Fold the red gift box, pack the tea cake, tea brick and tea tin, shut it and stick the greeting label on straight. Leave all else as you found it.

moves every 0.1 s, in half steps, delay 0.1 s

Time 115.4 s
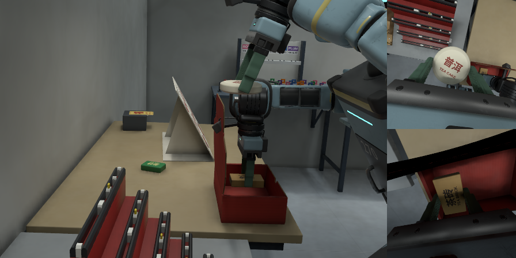C514 R540601508500600500497500600050e554556584 L524530448466594501502500600078e585516395

R503564500
R500558500e503522500
R500548500
R500534500
R500522500
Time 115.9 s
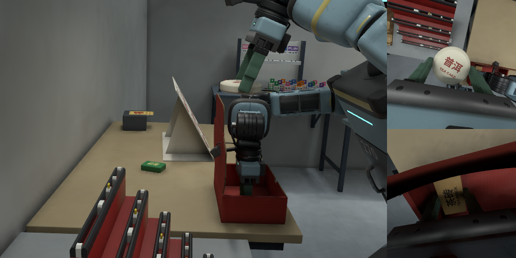C514 R540618507501600500497500600050e555563584 L524530449466594501502500600078e585516395

R500512500500500500511
hold
hold
hold
hold
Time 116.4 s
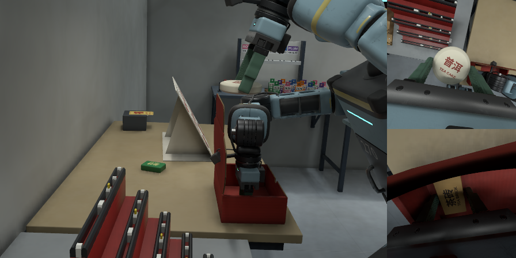C514 R540621507501600500497500600061e555565584 L524530448466594501502500600078e585516395

hold
R500472500
R500442500
R500416500
R500404506
R499398523500502503500e497442519
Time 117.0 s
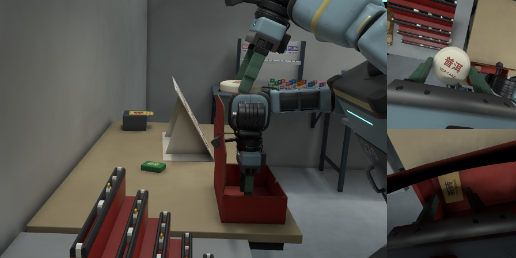C514 R540607508501600500497500600061e554560584 L524530448466594501502500600078e585516395

R498402548498506506500e502444544
R498416577496510507500e511460574
R497430597495512509503e519468592
R493440604495512509500e528472603
R491442607495514509500e540454604
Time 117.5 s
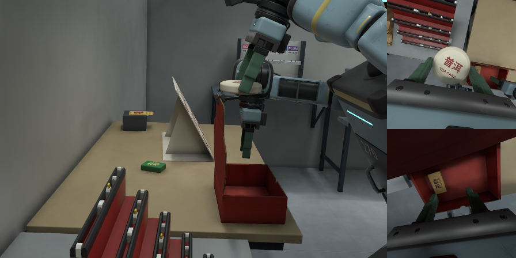C514 R540584526494600498505503600064e556548599 L524530449466594501502500600078e585516395

R486444606495514509500e548456604
R482446608495514509500e552474594
R475452607495514509500e552490584
R466458605495514509500e551496572
R453468605495516509500e549500563
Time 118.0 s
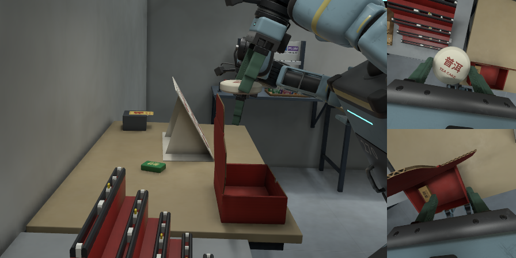C514 R534569555484598494517509598064e570540625 L524530449466594501502500600078e585516395

R439482600496514507500e541504548
R422500589498512506500
R411520574500512506503
R401540558503510505500
R399554545506506505500
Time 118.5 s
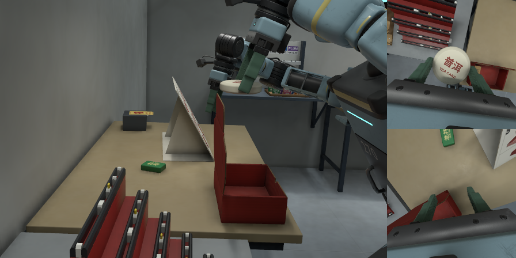C514 R515569580477597493529513595067e578542636 L524530449466594501502500600078e585516395

R399562533509502505500e470514467
R400568523510502503500 Le500498500
R402574514510502503500
R404580511512500502500e455526436
R411566506512500502500e454510427
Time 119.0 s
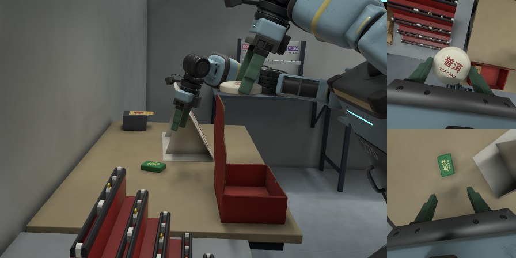C514 R488587588476597501531507595067e569548626 L524530448466594501502500600078e585516395

R422564502512500502500
R440550499
R456536497506498502500
R476520498
hold
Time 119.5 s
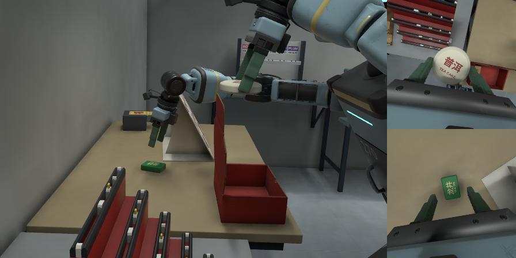C514 R471600589475597508530500595067e559552609 L524530449466594501502500600078e585516395

hold
R500500497
R500504497
R498524496500502500500
R497546495500504500500
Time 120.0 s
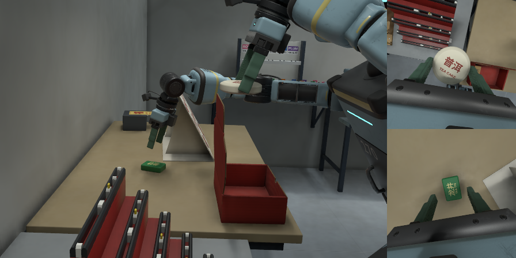C514 R471601589475596508530500595067e559552607 L524530448466594501502500600078e585516395

R497562495
R500568497
R501564498500500503500
R500550500
R500534500500500500500
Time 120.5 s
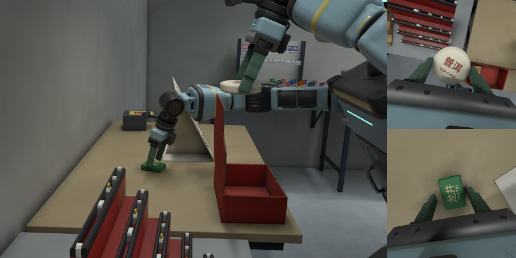C514 R471618588474596509532500595067e559560606 L524530448466594501502500600078e585516395

R500518500
R500508500
hold
hold
R500500500500500500497
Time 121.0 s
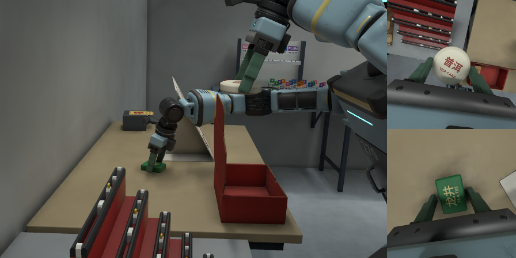C514 R471621588474596509532500595067e559563605 L524530448466594501502500600078e585516395

hold
R500500500500500500497
hold
R500498500500500500497
hold
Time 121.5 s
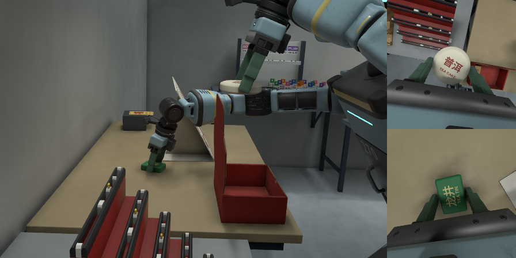C514 R471621588474596509532500595058e559563605 L524530448466594501502500600078e585516395

R500500500500500500497
hold
R500500500500500500497
hold
R500500500500500500497
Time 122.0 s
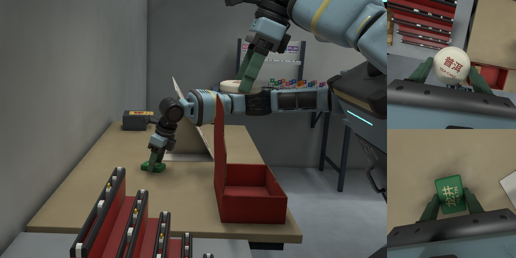C514 R471621588474596509532500595052e559563605 L524530448466594501502500600078e585516395

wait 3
R500478500
R503452500e501472511
R508432499500492500500e505462522
R521426497498484499500e513466537
R546428495500468497500e524466562
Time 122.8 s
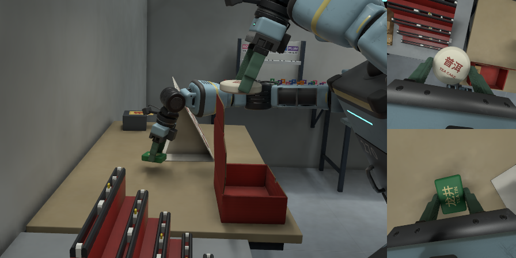C514 R472610587474596508528500596052e559558607 L524530448466594501502500600078e585516395

R572432493500454497500e540474583
R583440492498450499500e547482584
R584448490497450497500e550486574
R580456489498456499500e545488562
R567464491497464500500e541494550
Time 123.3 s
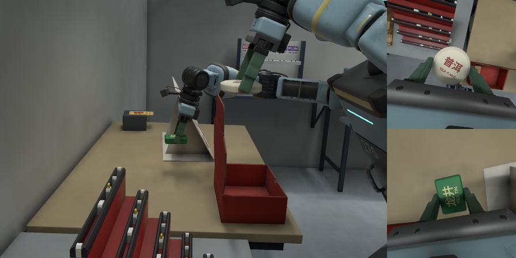C514 R492594585474597496486501599052e570552627 L524530449466594501502500600078e585516395

R555472494497470500500e533494538
R541478495499478502500
R522490495500488500500
hold
hold
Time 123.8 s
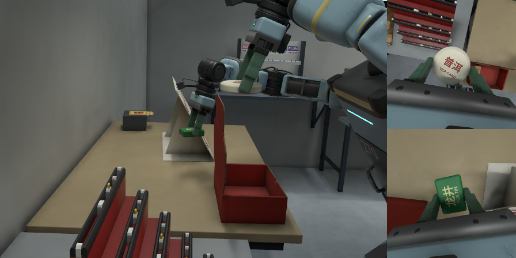C514 R503588584474596490467501594052e577550636 L524530448466594501502500600078e585516395

hold
B499500500
B492497501
B480491504
R506498502 B466484506
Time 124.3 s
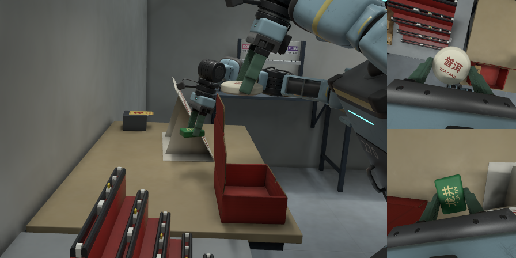C514 R504589584475596490466501594052e578550636 L526531449467594501502500600078e586516395

B455479507
B449477508
B449477509
B456479508
B465483506
